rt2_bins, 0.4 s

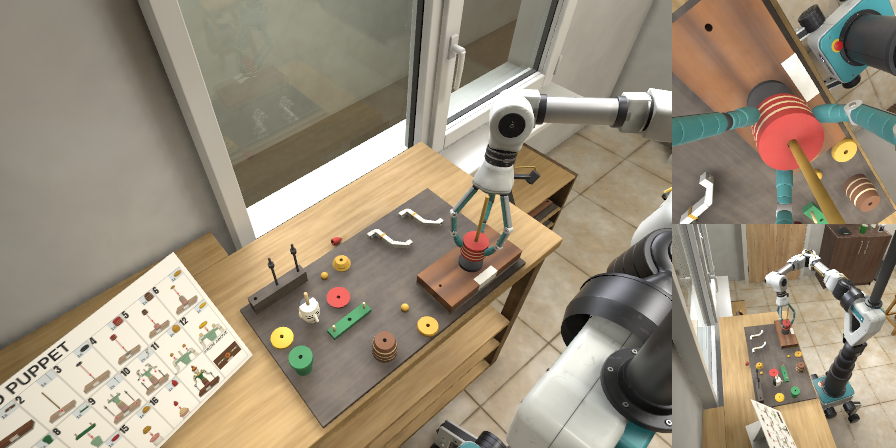R 352 -285 124, -12 28 -95, -31 90 30, 52, tips 0 -30 198, 29 17 199, -29 17 199. Base. Camera 67 329 950, 51 -40 -76, -68 -73 -7

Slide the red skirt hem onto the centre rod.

0 128 128 115 128 128 128 201 128 128 128 128 128 128 128 128 128 128 128 128
